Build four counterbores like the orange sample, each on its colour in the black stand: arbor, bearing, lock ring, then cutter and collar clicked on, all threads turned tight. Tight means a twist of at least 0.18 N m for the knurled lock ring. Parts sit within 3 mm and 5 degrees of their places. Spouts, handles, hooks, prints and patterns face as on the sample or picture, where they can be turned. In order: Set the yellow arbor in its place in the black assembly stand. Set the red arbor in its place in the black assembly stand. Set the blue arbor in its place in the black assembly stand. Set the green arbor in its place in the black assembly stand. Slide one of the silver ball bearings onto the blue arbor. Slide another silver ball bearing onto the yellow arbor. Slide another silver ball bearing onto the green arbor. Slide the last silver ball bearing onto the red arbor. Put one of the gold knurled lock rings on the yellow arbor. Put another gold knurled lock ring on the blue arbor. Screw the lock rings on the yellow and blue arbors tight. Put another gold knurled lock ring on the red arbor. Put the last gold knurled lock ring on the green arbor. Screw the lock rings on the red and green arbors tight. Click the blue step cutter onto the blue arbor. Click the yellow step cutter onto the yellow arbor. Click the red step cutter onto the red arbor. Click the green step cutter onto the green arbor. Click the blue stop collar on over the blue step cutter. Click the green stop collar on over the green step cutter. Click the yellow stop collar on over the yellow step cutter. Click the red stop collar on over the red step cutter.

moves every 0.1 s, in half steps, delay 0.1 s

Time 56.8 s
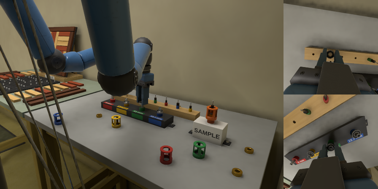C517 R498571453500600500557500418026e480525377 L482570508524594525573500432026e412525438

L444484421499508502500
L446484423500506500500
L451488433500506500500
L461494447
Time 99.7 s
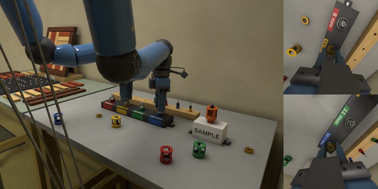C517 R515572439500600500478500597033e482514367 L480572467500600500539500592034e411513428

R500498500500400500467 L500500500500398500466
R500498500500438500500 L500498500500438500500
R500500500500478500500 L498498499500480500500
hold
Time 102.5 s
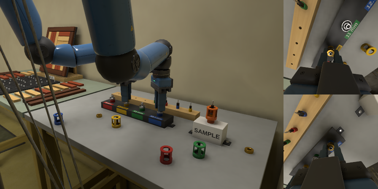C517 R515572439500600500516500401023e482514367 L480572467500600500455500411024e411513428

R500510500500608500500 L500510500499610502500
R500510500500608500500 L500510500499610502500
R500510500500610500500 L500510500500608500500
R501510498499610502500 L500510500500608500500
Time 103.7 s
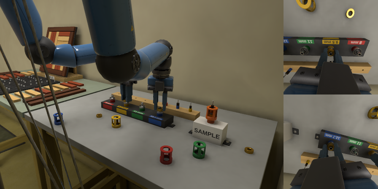C517 R515572439500600500403500522023e482514367 L480573467500600500434500575023e411513428

R501506498 L498506499
R501504498500498500520 L498504499500500500520
L498502499
hold
L500502500
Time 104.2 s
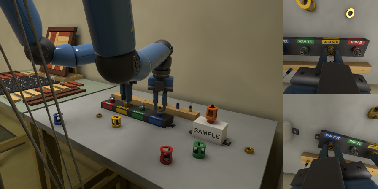C517 R515572439500600501403500522023e482515366 L480573467501600500434500575025e410514428

R500500500
hold
R500496500 L500496500
R501482498500496500500 L498486499500496500500
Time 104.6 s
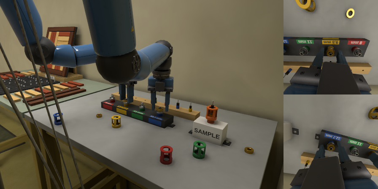C517 R515573439500600500402500522043e482514366 L480573467500600500434500575043e410514428

R502468492500490500500 L498476499500488500500
R508468467500474500500 L493474496500470500500
R515476442500456500500 L488478492500452500500
R522486419500444500500 L478484489500440500500
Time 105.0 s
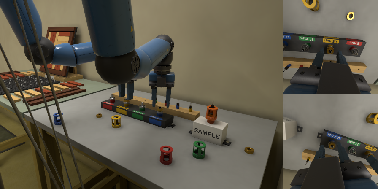C517 R516567436500600500401500512043e481515364 L479569467500600500425500567043e410514427

R528494404498438499500 L470486487499432502500
R532498399498432499500 L467490484499426502500
R534498399500426500500 L461496482500420500500
R542500406500422500500 L459498484500416500500
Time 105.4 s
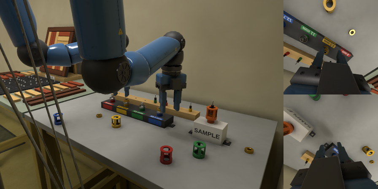C517 R522565416500600500406500465043e476517352 L474565464500600500402500521043e405515425

R552500415498420499500 L459498484500414500500
R566498426498420499500 L460500482500412500500
R577498437498418499500 L460502482500410500500
R589500451499416498500 L461506484499406502500
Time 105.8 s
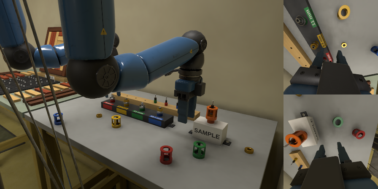C517 R534565397499600501443500418043e472517347 L464565460500600500410501456043e396516420

R599500462499416498500 L461512484499404502500
R604500474498416499500 L465518483500406500500
R607502484498418499500 L471524485500406500500
R604514487501424498500 L476528489500408500500
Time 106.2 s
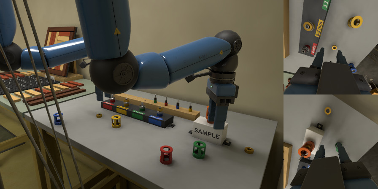C517 R551565388500600500496500400043e483516353 L457567457500600500454500411043e388517415

R600530488501428498500 L481532492500412500500
R578546492499432498500 L487530494500416500500
R552556494499440498500 L492528498500422500500
R528552498500452500500 L494526498500428500500
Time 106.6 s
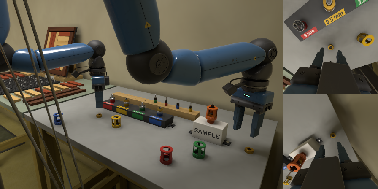C517 R573570386500600500551501414043e500512358 L452573455500600500521500402043e384516412

R510538501500464500500 L496522499500436500500
R502520501501478498500 L498516499500448500500
L498512499501460498500
R500500500 L500508500501476498500
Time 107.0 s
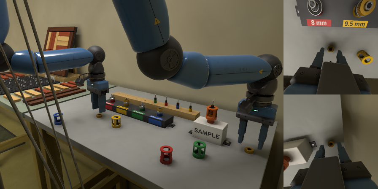C517 R579580385499600500577500437043e504511359 L451579454499600500570500429043e383516412

L500504500
hold
hold
R500510500 L499510498
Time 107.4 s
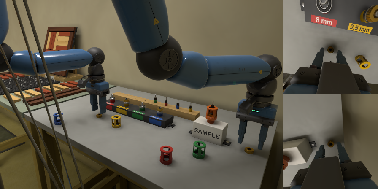C517 R579580385500600500578500437043e504511359 L451580454500600500578500437043e383516412

R498520499 L499520498
R498522499 L501520498
R500518500 L500518500
R500512500 L500512500
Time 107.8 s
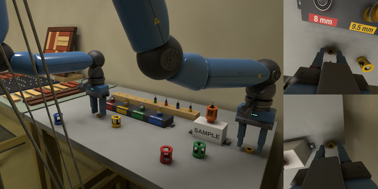C517 R578583385500600500578500437043e504511359 L451583454500600500578500437043e383516412

R500508500500500500460 L500508500500500500460
R500504500500500500460 L500504500500500500460
R500500500500500500460 L500500500500500500460
R500498500500500500465 L500498500500500500465
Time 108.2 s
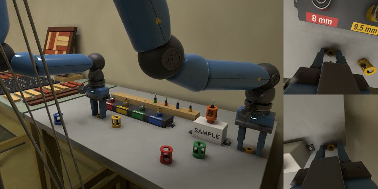C517 R578586385500600500578500437035e505510359 L451586454500600500577500437035e383516412

hold
hold
R500498500 L500496500
R498484499500498500500 L500484500500498500500
R496464499500494500500 L499468502500492500500
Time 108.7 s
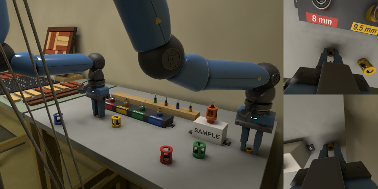C517 R579586385500600500578500437023e505510359 L451586454500600500577500437023e383516412

R485444502500486500500 L502450509500476500500
R471430506500480500500 L507436519500462500500
R449434512500474500500 L517434541500450500500
R428444516500470500500 L527444562498444501500
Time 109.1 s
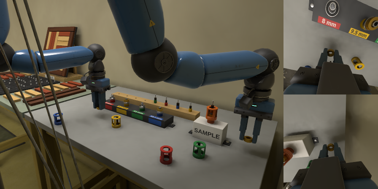C517 R575574386500600500583500445023e500512358 L452575456500600500587500451023e384517412

R413460520499468502500 L534464575498440501500
R405476524499466502500 L537480580500440500500
R400490527499464502500 L532490574502444501500
R398498526499462502500 L524496559502450501500
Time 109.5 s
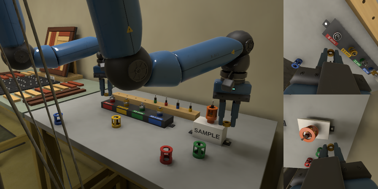C517 R560565389500600500593500463023e486516354 L458567470500600499599500489023e397516422

R399500531500460500500 L514508536502462501500
R401500538500458500500 L508514517501476498500
R407500547501458502500 L502510507501488498500
R412502557501458502500
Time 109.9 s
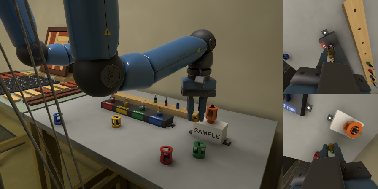C517 R535564397501600499600499496023e473517348 L462568481500600499597500524023e403515428

R421502568499458502500
R429502577499460502500
R437502586502460501500
R446502590502460501500
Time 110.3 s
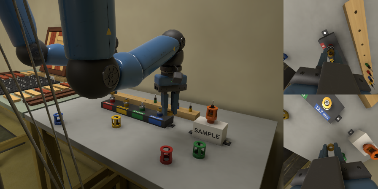C517 R517564411500600499596500528023e472517347 L462568481500600500597500526023e403515428

R453502595501462502500
R456500598501462502500
R460500599502464501500 L500500500
R461500595500468500500
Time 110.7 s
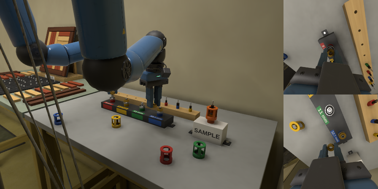C517 R506565431500600499584500555023e477516358 L463568481500600500597500526023e403515428

R465502583500472500500
R471506571502476501500
R482512547502480501500
R491516522502486501500
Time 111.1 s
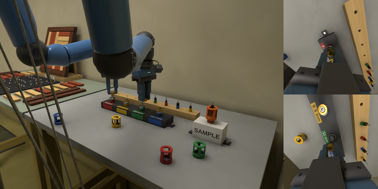C517 R499566450500600499569500572023e479513373 L463568482500600500597500526023e403515428

R498512508
R500504500500498500500
hold
hold
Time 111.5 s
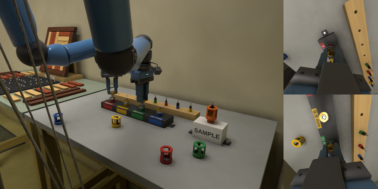C517 R498568453500600500564500576023e480512376 L463568481500600500597500526023e403515428

R500502500 L500502500
R500504500500502500500 L500504500500502500500
R500506500500516500500 L501506498500516500500
R498508499500530500500 L501506498500530500500
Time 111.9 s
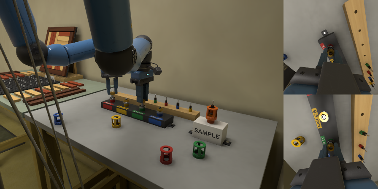C517 R498569453500600500565500576023e480512376 L463569482500600500597500525023e403515428

R498508499500534500500 L500508500500534500500
R500506500500532500500 L498506499500534500500
R500502500500520500500 L498504499500520500500
R500500500 L500500500500506500500
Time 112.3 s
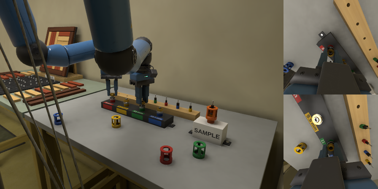C517 R497570453500600500579500561023e480512376 L463570481500600500600500504023e403515428

R500500500500502500500
hold
hold
R500506500 L500508500
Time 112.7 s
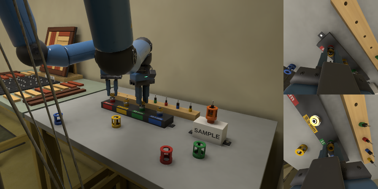C517 R498571453500600500583500556023e480512376 L463571481500600500600500498023e403515428

R500514500500506500500 L500514500500508500500
R500510500500546500500 L500510500500546500500
R500506500502588501500 L500504500500586500500
R500506500500606500500 L500504500500606500500
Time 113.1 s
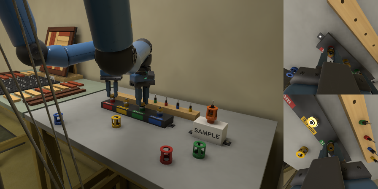C517 R497572453500600500590500543023e480512376 L463572481500600500599500483023e403515428

R500506500500608500500 L500504500500610500500
R500506500500608500500 L500504500500610500500
R500506500500610500500 L500504500500608500500
R500506500500610500500 L500504500500608500500
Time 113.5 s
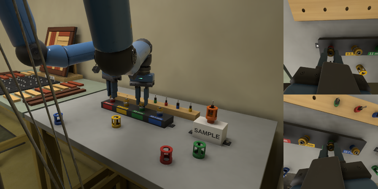C517 R498572453500600500593500464023e480512376 L462572481500600500555500416023e403515428

R500506500500610500500 L500504500500610500500
R500506500500610500500 L500504500500610500500
R500506500500610500500 L500504500500610500500
R500506500500610500500 L500504500500610500500
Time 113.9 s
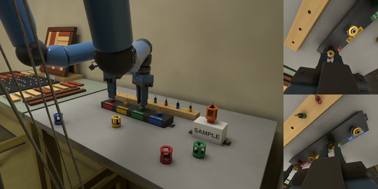C517 R498572453500600500545500411023e480512376 L462572481500600500485500401023e403515428

R500506500500608500500 L500504500500610500500
R500506500500608500500 L500504500500610500500
R500506500500610500500 L500504500500608500500
R500506500500610500500 L500504500500608500500
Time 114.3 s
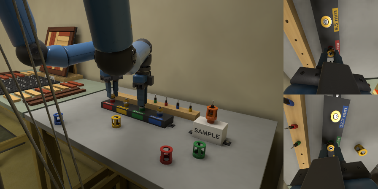C517 R498572453500600500455500411023e480512376 L462572481500600500411500454023e403515428

R500506500500610500500 L500504500500610500500
R499506502500610500500 L500504500500610500500
R499506502500602500510 L500504500500602500510
R499506502500564500500 L500504500500564500500
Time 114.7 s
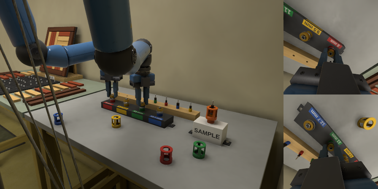C517 R498572453500600500403500474023e480512376 L463572481500600500406500534023e403515428

hold
hold
hold
hold
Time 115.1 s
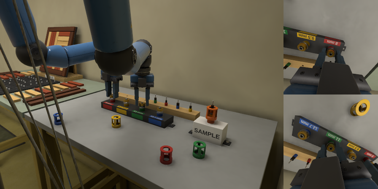C517 R497573453500600499400500502033e480512376 L462573481500600500419500559033e403515428

R501498498502492501500 L501500498500494500500
R501498498502454501500 L501500498500454500500
R501498498500414500500 L500498500500412500500
R500498500500396500500 L500498500500396500500
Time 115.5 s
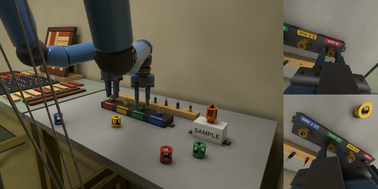C517 R498573453500600500400500494033e480512375 L463573481500600500415500553033e403515428

R499498502500392500500 L500500500500394500500
R500500500500392500500 L500500500500392500500
R500500500500392500500 L498498499500392500500
R500498500500392500500 L498498499500392500500
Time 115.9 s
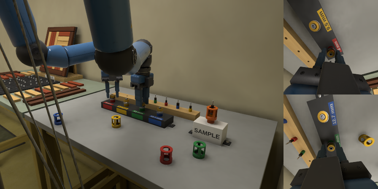C517 R498573453500600500442500418033e480512375 L463573481500600500406500467033e403515428

R500498500500392500500 L500500500500392500500
R501500498500392500500 L500500500500392500500
R500500500500392500500 L500498500500392500500
R500498500500392500500 L500498500500392500500
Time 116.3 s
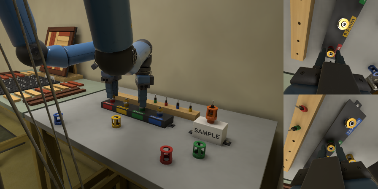C517 R498573453500600500522500402033e480512375 L463573481500600500461500408033e403515428

R500498500500394500500 L500498500500392500500
R498498499500394500500 L500498500500392500500
R498500499500392500500 L500498500500394500500
R501500498500392500500 L500500500500394500500
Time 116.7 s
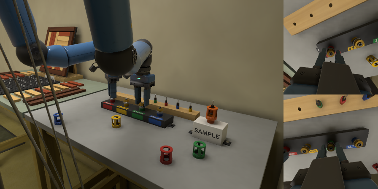C517 R498572453500600500586500450033e480512375 L463572482500600500542500409033e403515428

R501498498500392500500 L500500500500392500500
R500498500500392500500 L501498498500392500500
R500500500500392500500 L501498498500392500500
R500500500500392500500 L500500500500392500500
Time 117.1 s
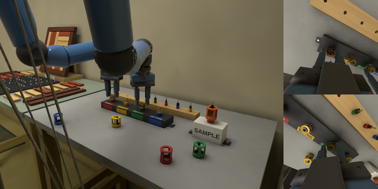C517 R498572453500600500598500520033e480512375 L463572482500600500592500460033e403515428

R500498500500392500500 L500500500500392500500
R500498500500392500500 L500498500500392500500
R500498500500400500467 L498498499500400500467
R500500500500438500500 L498498499500438500500
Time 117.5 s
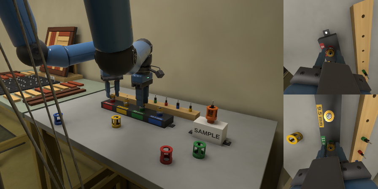C517 R498572453500600500542500591033e480512376 L463572481500600500587500550033e403515428

L500500500500478500500
hold
R500498500500500500500
hold
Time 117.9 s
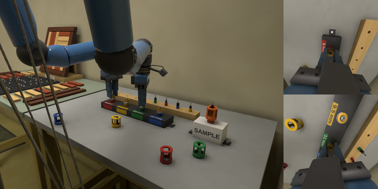C517 R498572453500600500516500599024e480512376 L462572481499600500569501572024e403515428

R500498500500508500500 L500500500501508498500
R500500500500546500500 L500500500501546498500
R500500500500586500500 L500500500500588500500
R500500500500604500500 L500500500500606500500
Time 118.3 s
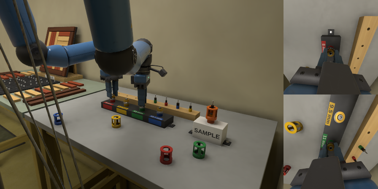C517 R498572453500600500523500597023e480512376 L462572481500600500575500567024e403515428

R500500500500608500500 L500500500500608500500
R500500500500608500500 L500500500500606500500
R500500500500608500500 L500500500498608499500
R500500500500608500500 L500500500498608499500
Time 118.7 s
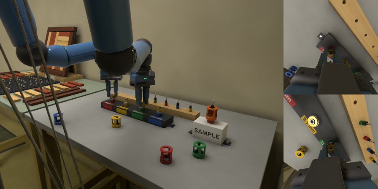C517 R498572453500600500585500552023e480512375 L462572481500600500600500493024e403515428

R500500500500608500500 L500500500500608500500
R499500502500608500500 L500502500500608500500
R499500502502608501500 L500502500500608500500
R499500502502608501500 L500502500498608499500
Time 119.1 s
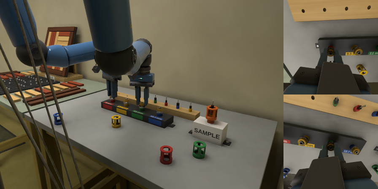C517 R498572453501600499593499462023e480512376 L463572481500600500554500416024e403515428

R499500502502608501500 L500502500498608499500
R499500502502608501500 L500502500500608500500
R502500501502608501500 L500502500500608500500
R502500501502608501500 L500502500498608499500
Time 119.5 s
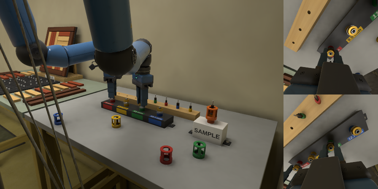C517 R497572453500600499535499406023e480512376 L463572481500600500474500403024e403515428

R502500501502608501500 L500502500498608499500
R502502501500608500500 L500502500500608500500
R502502501500608500500 L500502500500608500500
R502502501501608498500 L500502500500608500500
